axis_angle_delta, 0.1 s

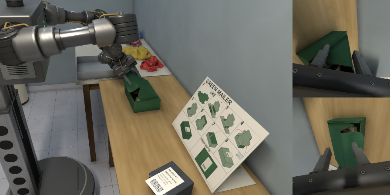R 539 -50 991, 52 9 -85, -83 -15 -53, 51. L 581 131 910, 80 -10 -60, 51 -41 76, 57. Base. Camera 297 -1086 1529, 25 82 -52, 96 -26 5

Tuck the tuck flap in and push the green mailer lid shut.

right position: -0.2 2.3 -0.5; rotation: 0.31 0.78 -0.55 11.3
left position: 0.0 0.0 -0.3; rotation: 0.07 0.98 -0.20 0.4; gripper: 5.8
base: 0.0 0.0 0.0
